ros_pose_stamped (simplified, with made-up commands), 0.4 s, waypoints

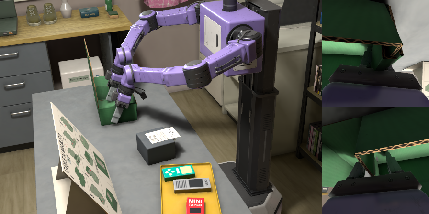R 597 -117 23, 44 -1 -90, 4 100 1, 58. L 610 115 24, 45 7 -89, 4 99 10, 24. Base. Camera 808 1725 923, -21 -86 -47, -96 27 -5
right_pose: {position: {x: 0.5974, y: -0.1173, z: 0.0234}, orientation: {x: 0.020, y: 0.974, z: 0.000, w: 0.225}}
right_gripper: {position: 0.0582}
left_pose: {position: {x: 0.6101, y: 0.1150, z: 0.0237}, orientation: {x: 0.033, y: 0.971, z: 0.043, w: 0.232}}
left_gripper: {position: 0.0237}
base: {forward: 0.0000, left: 0.0000, turn_left: 0.000}

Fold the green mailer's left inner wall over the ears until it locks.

right_pose: {position: {x: 0.5973, y: -0.1174, z: 0.0212}, orientation: {x: 0.019, y: 0.974, z: -0.003, w: 0.225}}
right_gripper: {position: 0.0641}
left_pose: {position: {x: 0.6142, y: 0.1180, z: -0.0038}, orientation: {x: 0.031, y: 0.965, z: 0.054, w: 0.256}}
